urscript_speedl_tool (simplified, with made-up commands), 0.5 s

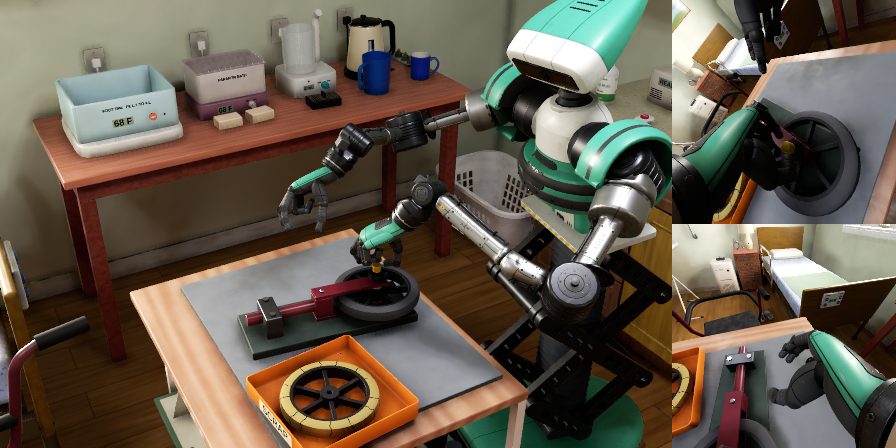R -86 855 1461, -6 82 -57, -99 0 12, 50, tips 15 14 125, 24 79 125, 6 79 126, -10 40 66, -22 39 59. L 70 924 1396, -1 100 -1, 99 1 -14, 15, tips 17 -25 106, 17 -68 108, 6 -44 73, -10 -40 62, -21 -39 58. Base. Camera 1053, -1 50 86, 100 2 0

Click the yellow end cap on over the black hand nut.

right: speedl(in_tool([0.000, 0.000, 0.000, 0.00, 0.00, 0.00]), a=5)
right: rq_move(122)
right: set_thumb([0.000, 0.000, 0.000])
right: set_index([0.000, 0.000, 0.000])
right: set_middle([0.000, 0.000, 0.000])
right: set_ring([0.000, 0.000, 0.000])
right: set_little([0.000, 0.000, 0.000])
left: speedl(in_tool([-0.037, 0.022, -0.078, 0.07, 0.16, -0.29]), a=5)
left: rq_move(171)
left: set_thumb([-0.003, 0.022, 0.004])
left: set_index([-0.003, -0.022, 0.002])
left: set_middle([0.000, 0.001, 0.002])
left: set_ring([0.000, -0.001, 0.002])
left: set_little([0.000, 0.000, 0.000])
set_base([0.000, 0.000, 0.000])
